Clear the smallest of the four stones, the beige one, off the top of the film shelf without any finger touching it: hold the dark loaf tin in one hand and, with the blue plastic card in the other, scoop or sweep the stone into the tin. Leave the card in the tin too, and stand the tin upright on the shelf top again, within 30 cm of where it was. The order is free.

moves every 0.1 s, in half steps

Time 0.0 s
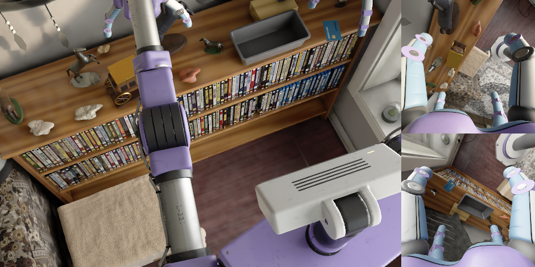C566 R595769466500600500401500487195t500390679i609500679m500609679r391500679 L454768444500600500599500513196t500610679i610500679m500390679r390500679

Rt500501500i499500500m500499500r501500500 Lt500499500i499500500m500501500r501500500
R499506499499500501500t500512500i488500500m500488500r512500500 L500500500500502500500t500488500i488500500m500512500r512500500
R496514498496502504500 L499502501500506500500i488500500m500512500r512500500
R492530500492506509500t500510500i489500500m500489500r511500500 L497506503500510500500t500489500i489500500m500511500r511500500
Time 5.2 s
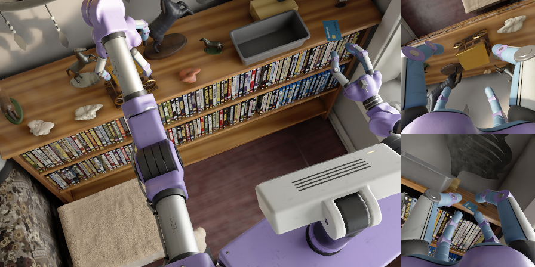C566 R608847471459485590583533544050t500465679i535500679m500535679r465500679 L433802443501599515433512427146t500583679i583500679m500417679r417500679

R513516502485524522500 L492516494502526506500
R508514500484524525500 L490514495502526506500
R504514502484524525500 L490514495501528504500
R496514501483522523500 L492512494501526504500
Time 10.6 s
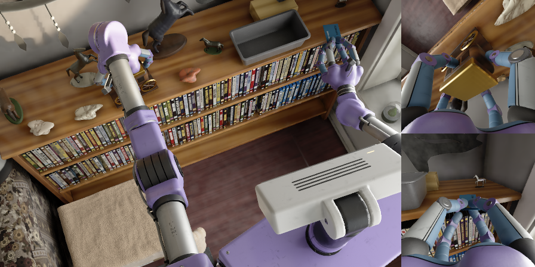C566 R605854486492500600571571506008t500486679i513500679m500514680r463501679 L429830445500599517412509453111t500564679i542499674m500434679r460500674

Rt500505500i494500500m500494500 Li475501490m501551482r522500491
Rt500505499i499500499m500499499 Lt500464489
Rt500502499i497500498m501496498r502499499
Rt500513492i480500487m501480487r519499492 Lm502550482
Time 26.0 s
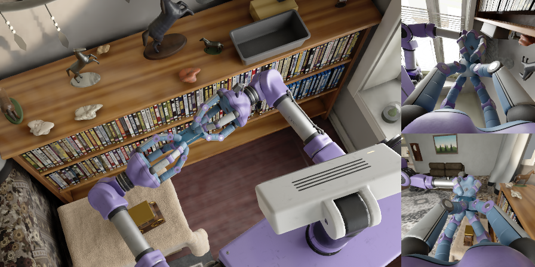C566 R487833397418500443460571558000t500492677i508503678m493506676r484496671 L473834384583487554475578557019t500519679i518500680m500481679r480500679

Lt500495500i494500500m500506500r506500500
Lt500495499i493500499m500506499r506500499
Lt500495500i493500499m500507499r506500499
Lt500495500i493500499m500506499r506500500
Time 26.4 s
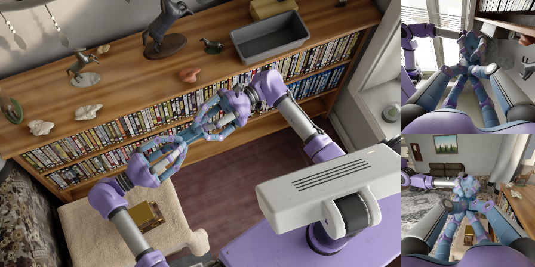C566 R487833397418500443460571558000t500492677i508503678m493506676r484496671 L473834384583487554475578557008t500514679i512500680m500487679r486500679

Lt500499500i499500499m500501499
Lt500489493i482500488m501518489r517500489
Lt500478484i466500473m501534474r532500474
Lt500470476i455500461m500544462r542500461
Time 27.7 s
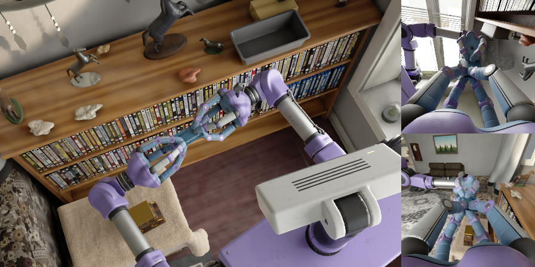C566 R487832397417500444460571558000t500490678i510503679m492508677r483495671 L473834384583487554475578557000t500510677i509500678m499490678r490500678

R534496523501498499500t500495499i504500499m501505499r495500500 L493496504497498503500
R545494530506498500500t500476502i520498500m505523500r478502505 L482488513490494506500
R549492537513496502500t500482500i523498501m506526502r474503507 L472480525482490510500
R553490541521494503500t500482501i520498501m505521502r480504506 L462474536478486514500
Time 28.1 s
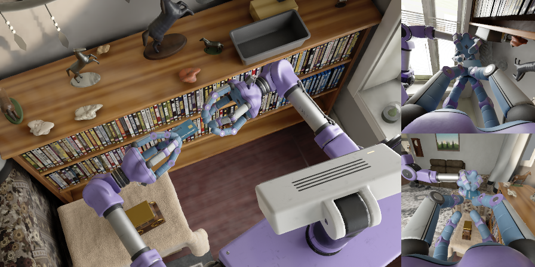C566 R497831404419503442458566562038t500471678i527501678m497528677r462498676 L468831388581497559468581548000t500510677i509500678m499490678r490500678

R554488546530494503500m503511502r492503504 L456472541475484517500
R555488547537492505500i505499500m502504501r501502502 L455472546475480520500
R558488547538490504500r506501501 L456474547475478520500
R557490549537492505500r507500500 L457476548476476521500i459500464r540500464
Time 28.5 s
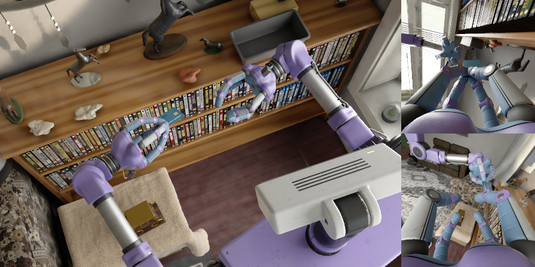C566 R509829414422517440453548574050t500465679i535500678m500534679r461500679 L458827398571519568451583528000t500510677i509500678m499490678r490500678

R557490549537492505500 L456478547479474521500
R557490546538490504500r503500500 L456480547480472520500
R557488546538490504500 L455484546480472520500
R555488547537492505500 L455482546480472520500
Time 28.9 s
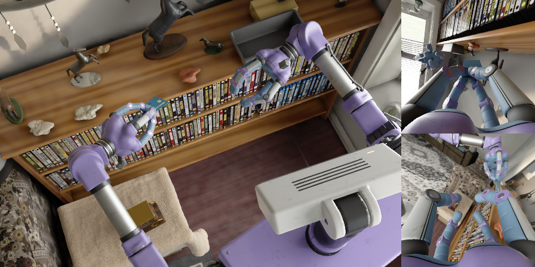C566 R521827424425531442447524581050t500465679i535500678m500535679r465500679 L448824408553539575436577505000t500510677i509500678m499490678r490500678

R557490549537492505500 L455484543483470520500
R558490547538492504500 L455484540483470520500
R557490546538492504500 L455484537482468519500
R557490546538492504500 L455482534482468519500t500474480m503540465r541500463
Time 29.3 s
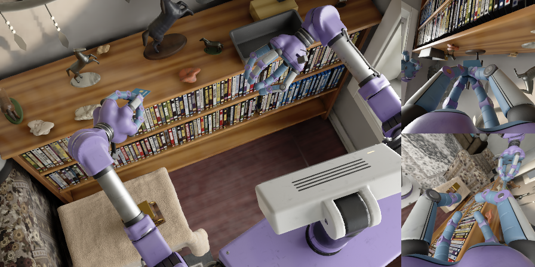C566 R533826434427544447442500581050t500465679i535500678m500535679r465500679 L438820416530554578428567482000t500510677i509500678m499490678r490500678

R557490546537492505500 L457482530483468517500
R557488546537492505500 L459482526483470517500
R557490546538492504500 L463482522485470516500
R557490546538492504500 L474486515488476511500
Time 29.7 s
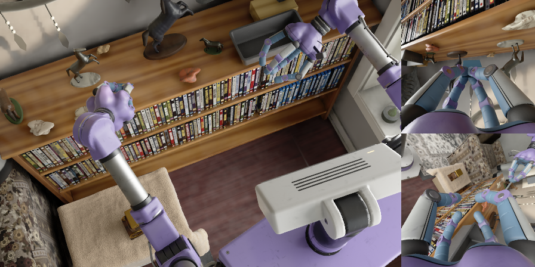C566 R546824444428555457437477574050t500465679i535500678m500535679r465500679 L429817421507564576427556460000t500510677i509500678m499490678r490500678

R557490546538492504500 L484492509491484508500
R549494550538492504500 L493498504
R542498553538492504500
R528506558537492505500 L500500500
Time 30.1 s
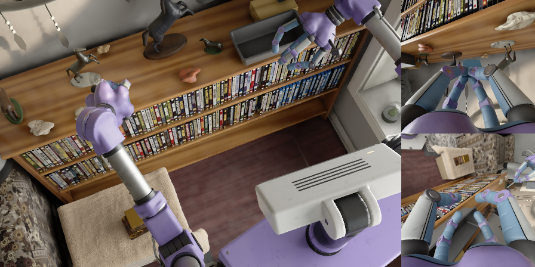C566 R556823455429563468434456561050t500465679i535500678m500535679r465500679 L427816422502567574428553455000t500510677i509500678m499490678r490500678

R513512563537492505500
R505516565537492505500
R500516564535494503500
R500514551528496502500
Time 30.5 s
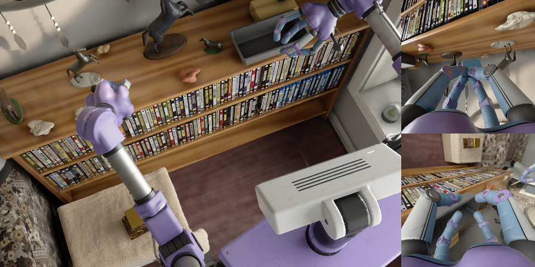C566 R557826468429567480432441543050t500465679i535500678m500535679r465500679 L427816422502567574428552455000t500510677i509500678m499490678r490500678

R499508533520498501500
R498504515
R500502506
hold
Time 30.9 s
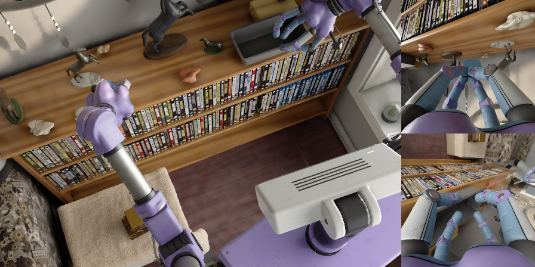C566 R557827472428568484432438539050t500465679i535500678m500535679r465500679 L427816422502567574428553455000t500510677i509500678m499490678r490500678

R500500500500500500500
hold
hold
R500506500 L501504513497496497500
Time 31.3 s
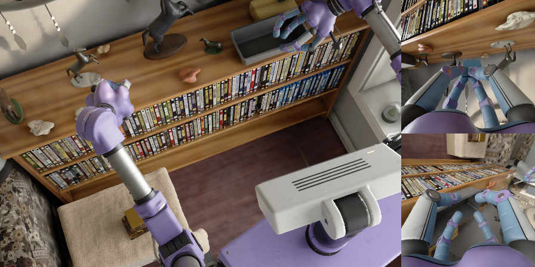C566 R557827472428568484432438539050t500465679i535500678m500535679r465500679 L427816422502567574428553455000t500510677i509500678m499490678r490500678

R499514501 L498506528495490494500
R497528505 L496510549489484491500
R497536508 L493514565485480486500
R497542511 L493516579483476483500
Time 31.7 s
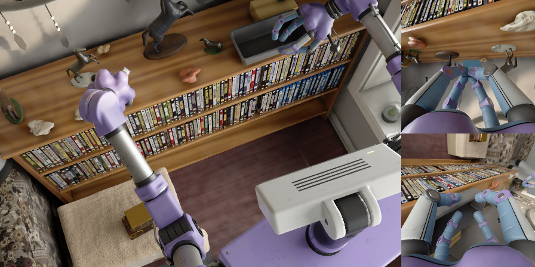C566 R556833473428568484432438539050t500465679i535500678m500535679r465500679 L426819433500573568439554442000t500510677i509500678m499490678r490500678

R497540508 L492516582483474483500i459499465m504540465r541500462
R498536507 L491514577487474488500
R498534507 L489516569491476492500
R497530505 L487516557494480500500
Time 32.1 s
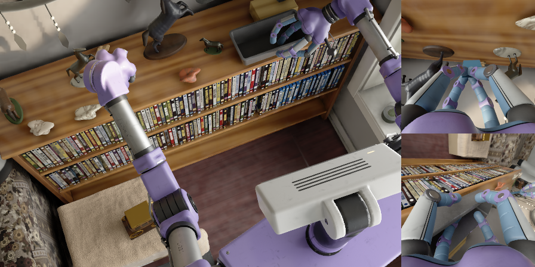C566 R556841475428568484432438539050t500465679i535500678m500535679r465500679 L424823449495579560455552428000t500510677i509500678m499490678r490500677

R497526503 L486514550498482504500
R500518503 L483512547500480506500
R501512501t500504500i496500500m500496500r505500500 L482512546500478506500
L480514547500478506500
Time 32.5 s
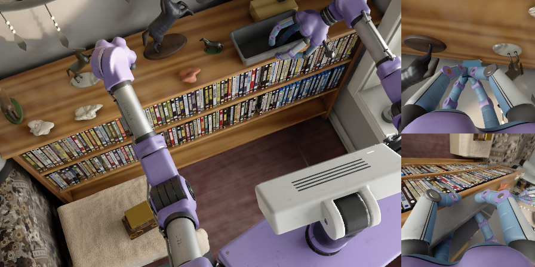C566 R556844475429568484432438539047t500467679i533500679m500533679r467501679 L420826458484580558464550421000t500510677i509500678m499490678r490500677

Rt500504500m500495500r505499500 L480514547500476508500
Rt500504500i496500500m500495500r505499500 L480514547498474510500
Rt500504500i496500500m500495500r505499500 L482514546496476514500
Rt500504500i496500500m500495500r505499500 L482514543498484518500
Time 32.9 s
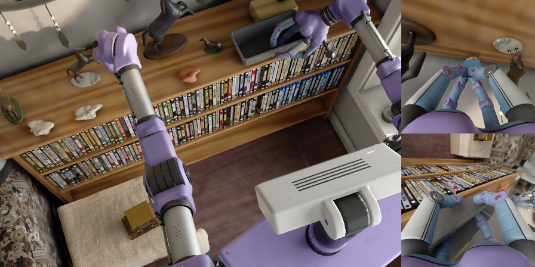C566 R556844475429569484432438539036t500472679i529500679m500528679r473500679 L415829468469579552473545415000t500510677i509500678m499490678r490500677

Rt500504500i496500500m500495500r505499500 L486514539499494523500
R500500500t500504500i496500500m500495500r505500500 L488512532501504526500
Rt500504500i496500500m500495500r505500500 L490508528503510527500
Rt500504500i495500500m500495500r505500500 L490508519501512523500
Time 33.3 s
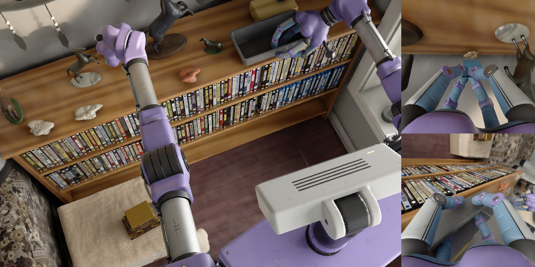C566 R556844475429568484432438539026t500477679i525500679m500522679r479500679 L413831474457573554463540416000t500510677i509500678m499490678r490500677

Rt500504500i495500500m500495500r505500500 L494504514500508516500
Rt500504500i495500500m500495500r505500500 L497504505501504507500
Rt500504500i495500500m500494500r505500500 Lt500474481r542500461
Rt500504500i495500500m500494500r506500500
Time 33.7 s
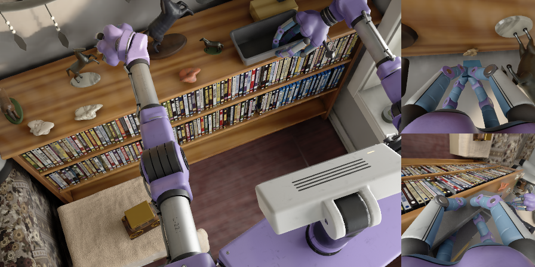C566 R556844475428568484432438539015t500482679i519500679m500516679r484500679 L412831476455570555459539417000t500510677i509500678m499490678r490500677

Rt500505500i495500500m500494500r506500500
Rt500505500i495500500m500494499r506500499
Rt500499500i494500500m500494499r507500499
Rt500501499i498500499m500497498r504500498
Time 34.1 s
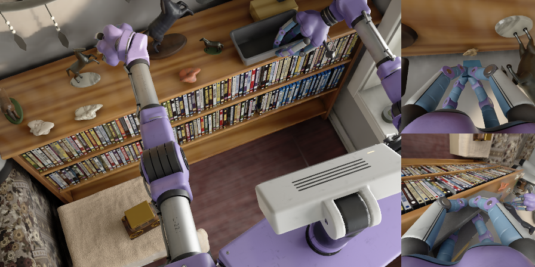C566 R556844475428568484432438539009t500484679i515500680m500512680r488500681 L412831476455570555459539417000t500510677i509500678m499490678r490500677

R500498500t500514491i481500487m500479486r521500486 L499502501501500501500
R500496497t500526484i467501474m500465473r535500472 L497506505507500505500
R502488493t500523485i470502477m500467475r533500474 L494514508514500506500
R503480489501500501500t500522485i472504480m500466474r534499473 L492522512519502510500
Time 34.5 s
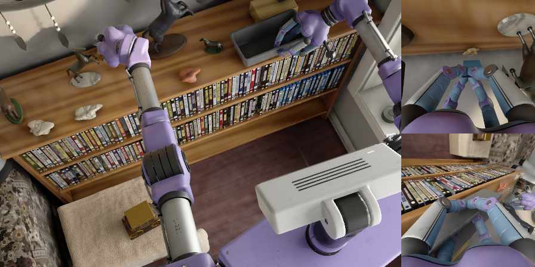C566 R556843474428568484432438539003t500488677i510498676m500511678r490501679 L411833477453565560458543420000t500510677i509500678m499490678r490500677

R508470485505500503500t500524483i470504477m500462469r538499469 L489528512522504510500
R511462479510500505500t500527481i466504473m500458464r542499464 L493532507521506505500
R512458471511498503500t500527480i463502468m501457462r543499462 L493528498517506501500
R511458464510498505500 L496520496513506499500
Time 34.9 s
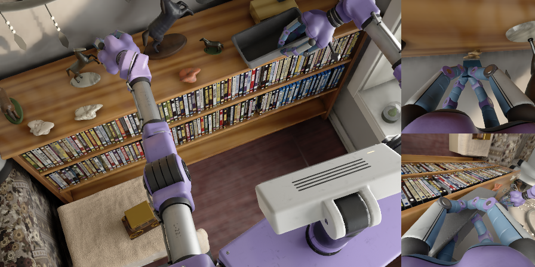C566 R558836469427568488433434535002t500489677i509498675m498510678r490501679 L409838478454555569453551428000t500510677i509500678m499490678r490500677

R501464456508500506500t500526481m502457463 L498512494504502496500
R493472447507500505500 L500504494498496491500
R482480441 L500496492490492485500
R474486438 L503494489484488479500
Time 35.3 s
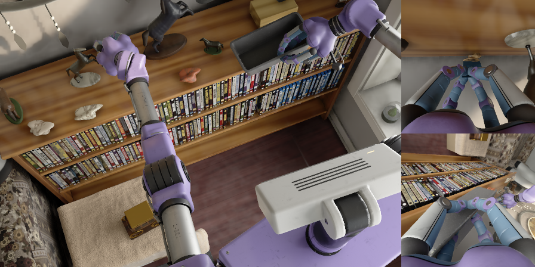C566 R555830458426567491434432533002t500489677i509498675m498510678r490501679 L409839477456561566460552425000t500510677i509500678m499490678r490500677

R465490440 L506494486483486478500
R455490444 L511494485484488479500
R444492449t499526481m503457462 L514496482485492484500
R436494449 L515494481487496488500
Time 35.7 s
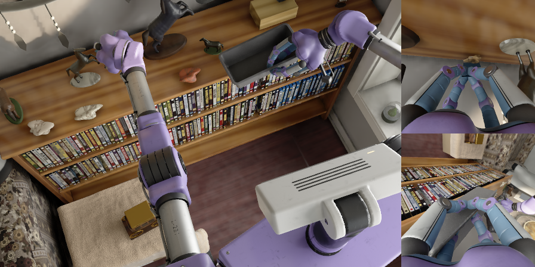C566 R545829446426567491434432533002t500489677i509498675m498510678r490500679 L411838473460572556472549417000t500510677i509500678m500490678r490500677

R435494451 L517494483488498489500
R438494451 L518496484489498491500
R446496460 L515496487491500492500
R461498471 L510498491493500493500
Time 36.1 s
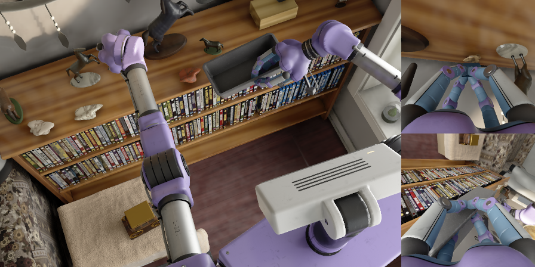C566 R533828437426567491435432533002t500489677i509498675m498510678r490500679 L415837470464578551475544414000t500510677i509500678m500490678r490500677

R478498485t499525482 L506500495
R492496494
hold
hold
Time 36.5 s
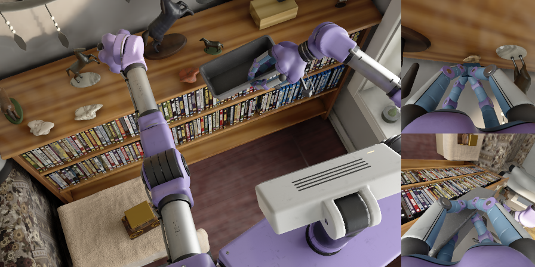C566 R531828436426567491435432533002t500489677i509498675m498510678r490500679 L415837470464579550476544414000t500510677i509500678m500490678r490500677

R492500491500500503500 L500502500499498499500
R481502479497500503500t499525482m504457461r544500461 L499504501500496500500
R465502461493500504500t499525482 L498508504503496500500
R452502446488500505500t499525482 L498512507506494500500
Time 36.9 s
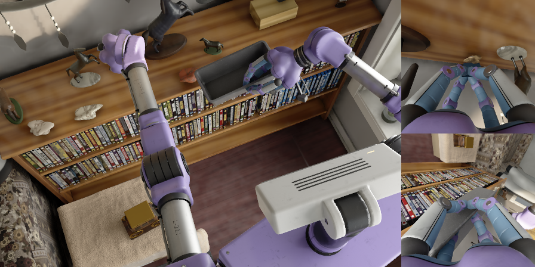C566 R526829430425565488436432536002t500489677i509498675m499510678r490501679 L415838471463578550477545414000t500510677i509500678m500490677r490500677

R446504436487502506500t499525482 L498510504504492499500t500475481i459497465m504540466r542501460
R444508437487502506500t498525482m504456461 L503506500500492494500
R442518444487502506500t498525483 L509502492496492490500
R438528454487500506500t498525483 L514498485492492485500
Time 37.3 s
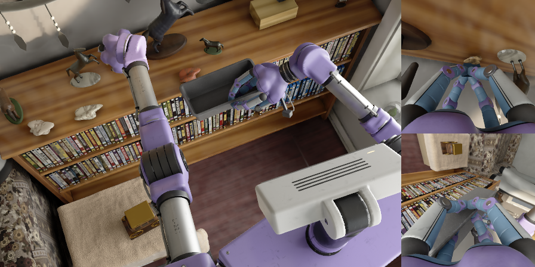C566 R514832417422560483440433543002t500489677i509498675m499510678r490501679 L416838470463579548484546412000t500510677i509500678m500490678r490499677

R436540461487500506500t498525482m504456460 L520496480487496485500
R434548468487500506500t498525482 L520496477485500486500i458497464m503540465r539501465
R435550472487502506500t498525482 L519494473488510489500
R434550473486502505500t498525483 L516494470491518490500
